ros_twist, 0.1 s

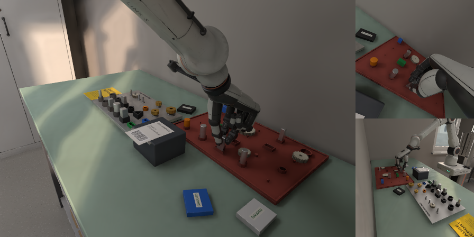R 725 10 55, 0 1 -100, 100 -2 0, 2, tips 21 56 176, 34 78 178, 8 79 177, -14 59 81, -31 59 73. Base. Camera 278 -319 394, 57 68 -46, 78 -63 3

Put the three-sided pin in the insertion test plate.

twist: {linear: {x: -0.002, y: 0.001, z: 0.025}, angular: {x: 0.00, y: 0.00, z: 0.00}}
gripper: {position: 0.000}
thumb: {thumb_x: 0.000, thumb_y: 0.000, thumb_z: 0.000}
index: {index_x: 0.000, index_y: 0.000, index_z: 0.000}
middle: {middle_x: 0.000, middle_y: 0.000, middle_z: 0.000}
ring: {ring_x: 0.000, ring_y: 0.000, ring_z: 0.000}
little: {little_x: 0.000, little_y: 0.000, little_z: 0.000}
cmd_vel: {linear: {x: 0.000, y: 0.000}, angular: {z: 0.00}}
